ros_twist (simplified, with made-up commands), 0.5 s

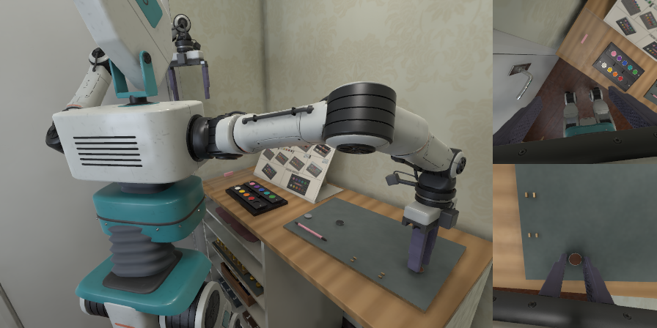R 72 -696 37, 0 0 -100, 69 -72 0, 32. L 439 37 436, 0 0 -100, 0 -100 0, 128. Base. Camera -470 -430 480, 91 26 -33, 25 -97 -7

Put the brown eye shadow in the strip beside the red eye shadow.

right_twist: {linear: {x: 0.000, y: 0.000, z: -0.020}, angular: {x: 0.00, y: 0.00, z: 0.00}}
right_gripper: {position: 0.016}
left_twist: {linear: {x: 0.000, y: 0.000, z: 0.000}, angular: {x: 0.00, y: 0.00, z: 0.00}}
left_gripper: {position: 0.128}
cmd_vel: {linear: {x: 0.000, y: 0.000}, angular: {z: 0.000}}
